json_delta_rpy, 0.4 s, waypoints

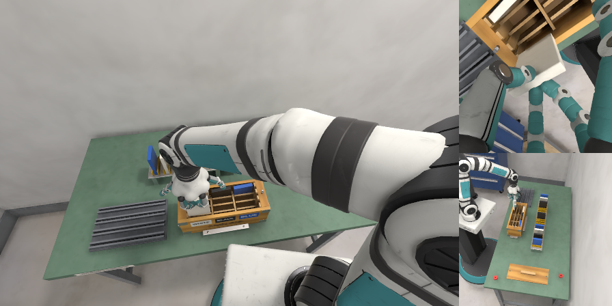R 278 332 245, 0 1 -100, -96 -27 0, 11, tips 0 -13 146, 88 -29 145, 8 12 146, -8 11 146, -99 -33 140. Base. Camera 15 197 826, 61 7 -79, 12 -99 0

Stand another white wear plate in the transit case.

{"arm": {"position": {"x": -0.4, "y": -0.7, "z": -40.8}, "rotation": {"roll": -0.2, "pitch": 0.0, "yaw": 0.2}, "grip": 0.00, "thumb": {"thumb_x": 0.0, "thumb_y": 14.1, "thumb_z": -8.7}, "index": {"index_x": 0.1, "index_y": -0.1, "index_z": -0.1}, "middle": {"middle_x": -4.3, "middle_y": -10.9, "middle_z": -6.1}, "ring": {"ring_x": 5.1, "ring_y": -12.8, "ring_z": -7.2}, "little": {"little_x": -1.1, "little_y": -0.3, "little_z": -0.5}}, "base": {"forward": -0.2, "left": 0.2, "turn_left": 0.0}}
